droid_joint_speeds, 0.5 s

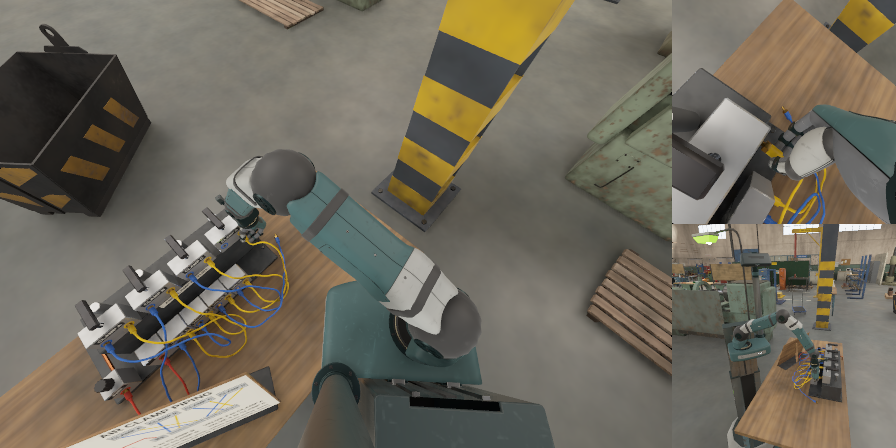R joints -58 59 87 28 105, 345 509 996, -37 50 -78, 58 -54 -62, 9, tips 15 34 124, 21 59 126, 4 57 125. Torso joints 880. Base. Head 3 63. Camera 3 176 1812, 45 2 -89, 5 -100 0

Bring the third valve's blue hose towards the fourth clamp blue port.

[0.02, 0.09, -0.27, 0.33, -0.14, 1.00, 0.000, 0.014, -0.007, 0.001, -0.008, -0.006, 0.000, -0.004, -0.003, 0.000, 0.000, 0.000, 0.000, 0.00, 0.00]
